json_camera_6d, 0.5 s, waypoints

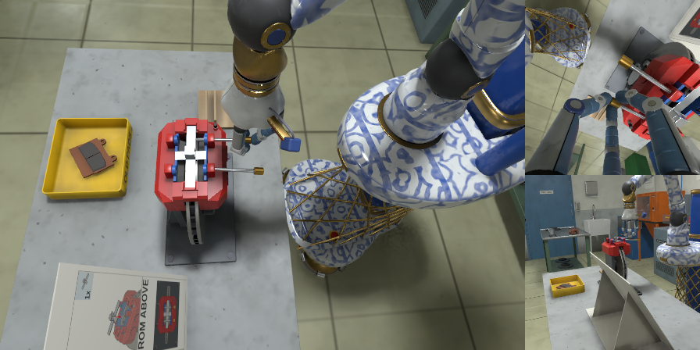R -24 -64 548, -10 40 91, -99 2 -12, 9, tips 0 -10 147, 13 6 147, -12 5 146. Base. Camera 754, 11 -40 -91
{"arm": {"position": [-0.024, -0.064, 0.548], "rotation": [0.071, 0.915, -0.397, -0.992, 0.024, -0.123], "gripper": 0.009, "thumb": [0.000, -0.010, 0.147], "index": [0.013, 0.006, 0.147], "middle": [-0.012, 0.005, 0.146]}, "base": [0.000, 0.000, 0.000]}

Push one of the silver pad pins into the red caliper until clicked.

{"arm": {"position": [-0.032, -0.063, 0.546], "rotation": [0.071, 0.915, -0.397, -0.992, 0.024, -0.123], "gripper": 0.028, "thumb": [0.000, 0.018, 0.127], "index": [-0.021, -0.012, 0.119], "middle": [0.022, -0.012, 0.118]}, "base": [0.000, 0.000, 0.000]}
